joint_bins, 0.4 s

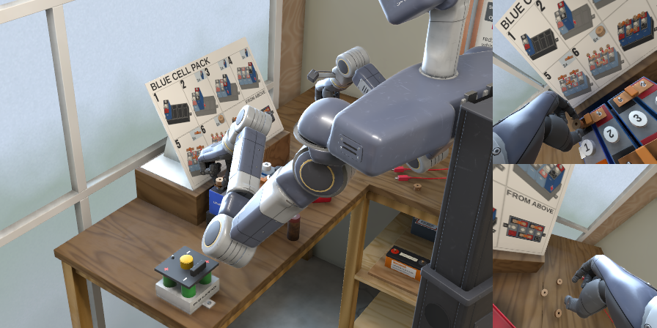R joints 25 44 -25 79 7 -83 18, 624 -296 172, 0 0 -100, 96 -29 0, 16, tips 15 25 124, 16 69 125, 7 43 74, -10 40 66, -21 39 60. L joints 27 41 -61 97 7 -93 54, 539 134 146, 0 0 -100, -96 -29 0, 7, tips 14 -31 123, 17 -61 125, 7 -45 70, -10 -42 62, -22 -41 56. Torso joints 631. Base. Camera -666 954 1085, 68 -51 -52, -60 -80 1

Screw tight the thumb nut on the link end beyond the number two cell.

128 128 128 128 128 128 128 43 128 128 128 128 128 128 128 128 128 128 128 128 128 128 128 128 128 128 128 128 128 128 0 126 125 129 130 129 128 128 128 128 128 128 128 128 128 128 128 128 128 128
